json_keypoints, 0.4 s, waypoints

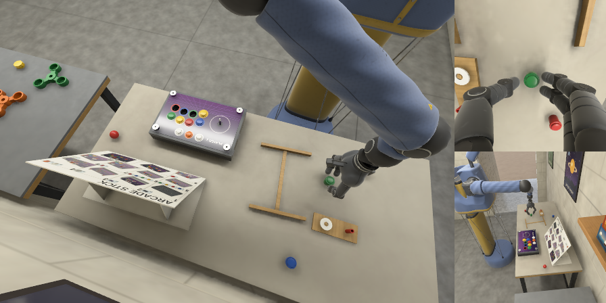R 643 77 47, -1 -1 -100, -99 -13 1, 40, tips 0 -32 177, 15 31 178, -15 30 178. Base. Camera 971 -183 765, -36 -17 -92, -40 92 -1
{"arm": {"points": [643.8, 77.9, 166.9, 672.5, 80.8, 46.7, 613.1, 72.9, 47.2], "thumb": [0.0, -31.9, 176.8], "index": [15.2, 30.7, 178.0], "middle": [-15.2, 30.4, 178.2]}, "base": [0.0, 0.0, 0.000]}

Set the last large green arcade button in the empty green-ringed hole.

{"arm": {"points": [643.2, 78.3, 153.1, 672.2, 81.3, 32.9, 612.8, 73.4, 33.3], "thumb": [0.0, -32.4, 176.8], "index": [15.2, 30.8, 177.9], "middle": [-15.2, 30.9, 178.1]}, "base": [0.0, -0.1, 0.000]}
